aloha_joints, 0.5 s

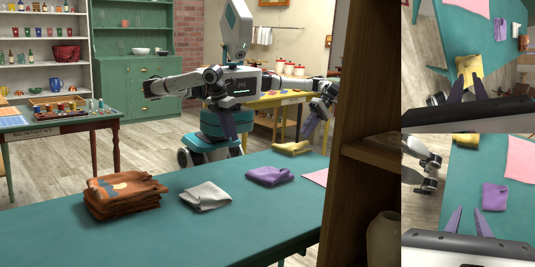R joints 106 65 -88 89 -69 94 -62, 483 -326 922, 8 31 -95, 100 -1 9, 36. L joints 85 60 -81 103 -60 67 38, 454 138 855, 0 -67 -74, 0 -74 67, 26. Torso joints 211. Base. Camera 1562 -1200 1350, -79 54 -29, 56 83 2
[1.482, 1.047, -1.418, 1.804, -1.039, 1.167, 0.659, 0.20, 1.856, 1.127, -1.539, 1.556, -1.203, 1.641, -1.083, 0.28, 0.211, 0.000, 0.000, 0.000]

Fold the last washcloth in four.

[1.646, 0.913, -1.442, 1.707, -1.087, 1.396, 0.688, 0.20, 1.851, 1.129, -1.540, 1.558, -1.204, 1.636, -1.085, 0.28, 0.213, 0.000, 0.000, 0.000]
